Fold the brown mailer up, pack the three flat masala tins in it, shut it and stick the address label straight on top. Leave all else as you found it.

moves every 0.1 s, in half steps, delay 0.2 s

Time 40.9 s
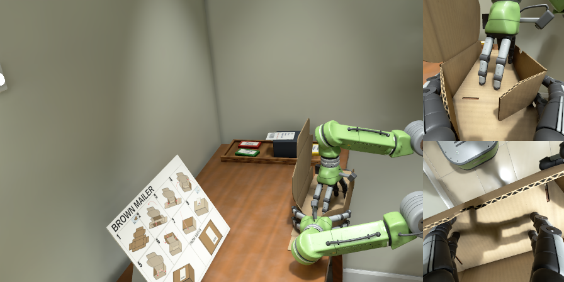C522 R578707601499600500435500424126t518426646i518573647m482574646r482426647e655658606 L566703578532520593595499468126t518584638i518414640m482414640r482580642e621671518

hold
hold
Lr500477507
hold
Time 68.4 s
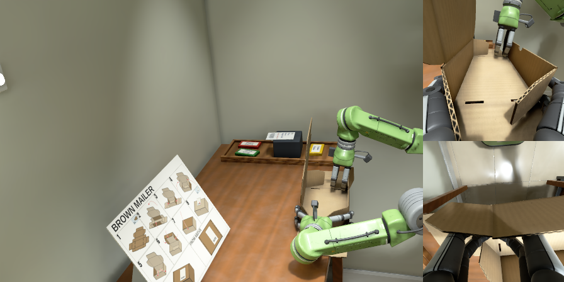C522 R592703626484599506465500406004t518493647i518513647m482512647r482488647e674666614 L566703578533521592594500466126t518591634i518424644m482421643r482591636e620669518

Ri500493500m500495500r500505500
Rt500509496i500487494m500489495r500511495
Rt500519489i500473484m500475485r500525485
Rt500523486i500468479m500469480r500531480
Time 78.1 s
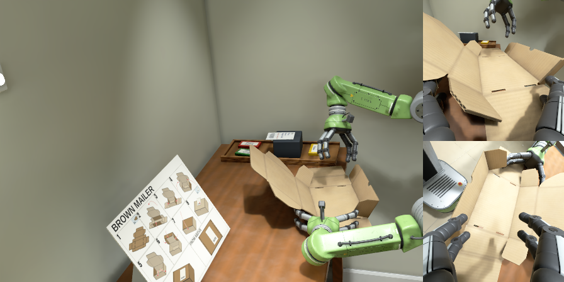C522 R593680634487582444409468475091t519447646i518553647m482553647r482447646e668640631 L569703577526521594596500473126t519592635i518408635m482409635r482592635e629675517

R512514530481530488500 L496498503499502502500
R508520533483530485500 L496500503500504500500
R504526533484528483500e495522524 L499498502500504500500e486490502
R498534535487528482500 L499498502e486484502
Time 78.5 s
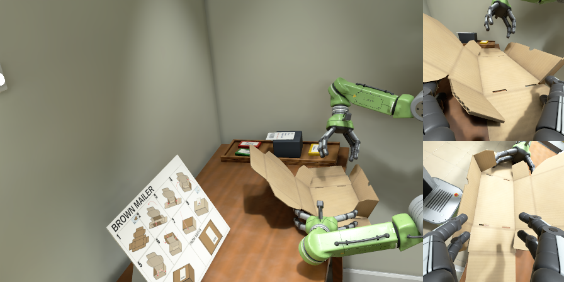C522 R595682641480575437403475502091t519447646i518553647m482553647r482447646e670641636 L569703578529521593596500471126t519592635i518408635m482409635r482592635e625673517

R495540536488526480500 L499500502500504500500e486486502
R494544535486526479500 L496498503
R493544532488524480500 L496498503500502500500
R496524521495516488500e490520515 Le493494501
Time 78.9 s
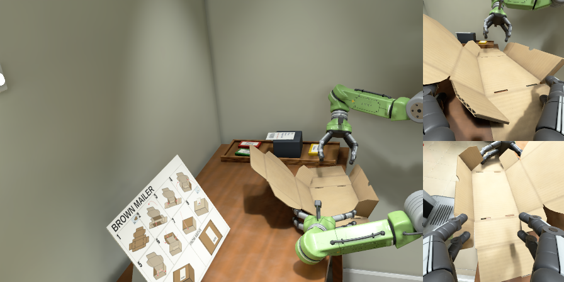C522 R595689648478571433403489521091t519447646i518553647m482553647r482447646e668644640 L568703578531521593595500468126t519592635i518408635m482409635r482592635e623671518

R500506504
hold
hold
hold
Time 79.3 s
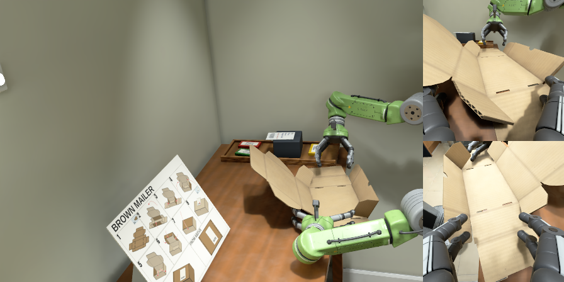C522 R593695653476569432406500533091t519447646i518553647m482553647r482447646e666647644 L567703579532521592595500467126t519592635i518408635m482409635r482592635e622670518

hold
L503500499
L504498497
hold
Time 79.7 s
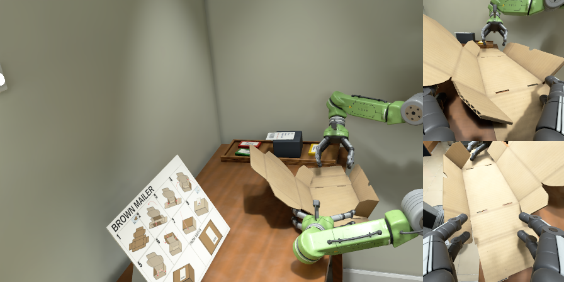C522 R593695653476569432406500533091t519447646i518553647m482553647r482447646e666647644 L567703579532521592595500467126t519592635i518408635m482409635r482592635e622670518

R503498499 L502498496
hold
hold
hold
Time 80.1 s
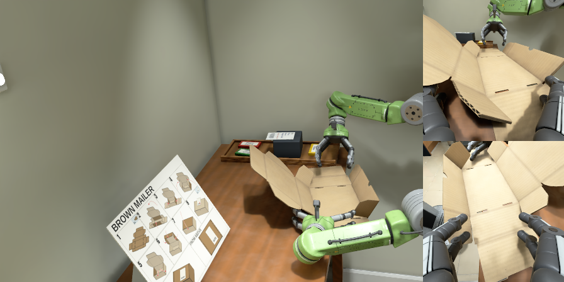C522 R593695653476570432406500533091t519447646i518553647m482553647r482447646e666647644 L568703578532521592595500467126t519592635i518408635m482409635r482592635e622670518

Rt500495500i500505500m500505500r500495500
Rt500489500i500511500m500511500r500489500
Rt500487500i500516500m500516500r500484500
Rt500486500i500518499m500517499r500482499
Rt500485498i500518496m500517496r500482496
